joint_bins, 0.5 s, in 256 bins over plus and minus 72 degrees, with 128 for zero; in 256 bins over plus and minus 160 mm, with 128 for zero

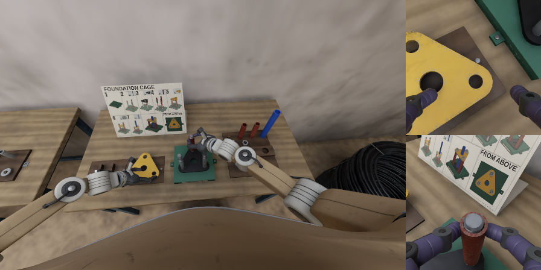R joints 16 4 -42 71 -10 -23 104, 469 14 151, 61 56 -56, 67 -74 0, 20, tips 0 -19 144, 0 18 145. L joints 5 42 -43 92 -27 -27 142, 340 240 72, 39 -35 -85, -50 -86 12, 80, tips 0 49 146, 0 -48 146. Torso joints 730. Base. Head -5 57. Camera 84 -4 774, 54 -5 -84, -9 -100 0

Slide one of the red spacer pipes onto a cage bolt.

128 127 128 122 129 132 127 11 128 118 135 128 141 138 128 128 128 128 128 128 128 163 128 128 128 128 128 128 128 128 128 128 128 128
